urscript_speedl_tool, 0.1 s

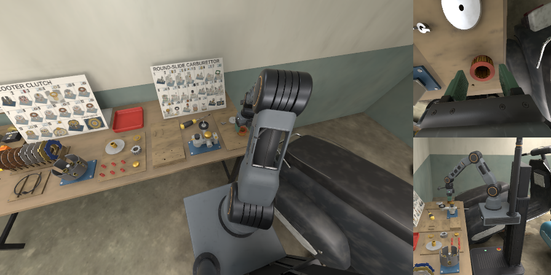R 204 602 516, -2 100 1, 96 1 27, 62. Base. Head -17 54. Camera 650, 0 80 59, 100 0 0

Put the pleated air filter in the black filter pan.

speedl(in_tool([-0.004, 0.004, 0.071, 0.00, 0.00, 0.00]), a=5)
rq_move(87)
set_base([0.000, 0.000, 0.00])
set_head([0.00, 0.00])
